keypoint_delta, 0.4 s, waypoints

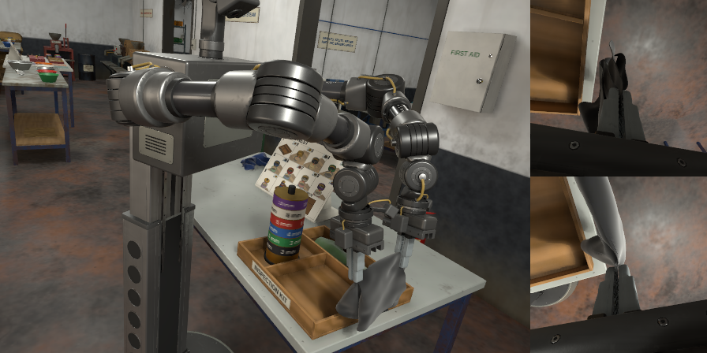R 248 445 685, 17 98 -9, 51 -17 -84, 3. L 376 446 762, -1 98 -20, 50 -16 -85, 3. Base. Camera 654, 4 34 94, 99 -12 0

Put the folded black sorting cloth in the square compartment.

R508526486509498488504498496 L509526486503497495508498487 B500500500
